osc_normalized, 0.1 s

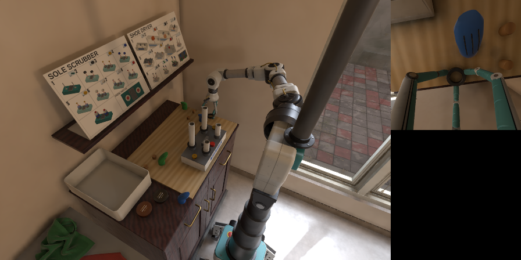R 485 -548 23, 1 1 -100, 77 -64 0, 44, tips 0 -28 198, 26 15 199, -23 15 199. Base. Camera 44 551 1019, 33 -64 -69, -89 -46 0

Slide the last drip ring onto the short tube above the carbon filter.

[-0.007, 0.011, 0.059, 0.000, 0.000, 0.000, 0.66, 0.000, 0.000, 0.000, 0.000, 0.000, 0.000, 0.000, 0.000, 0.000, 0.000, 0.000, 0.000]
